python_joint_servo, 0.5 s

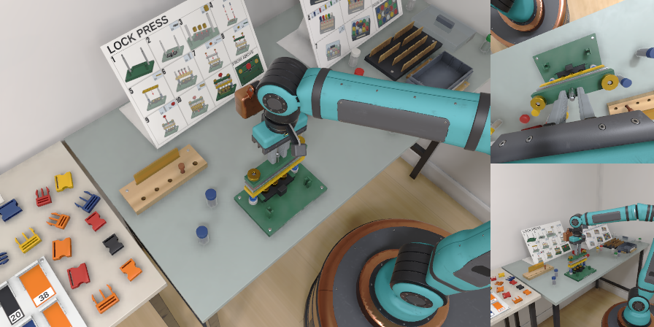R joints -4 -15 117 0 79 31, 494 29 156, -1 0 -100, 45 90 -1, 20. Camera 304 525 949, 26 -47 -84, -88 -48 0
arm.servo_j([-0.069, -0.266, 2.037, -0.004, 1.377, 0.532])
arm.gripper.move(0.020)

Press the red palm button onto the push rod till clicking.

arm.servo_j([0.060, -0.262, 1.972, -0.005, 1.437, 0.393])
arm.gripper.move(0.053)
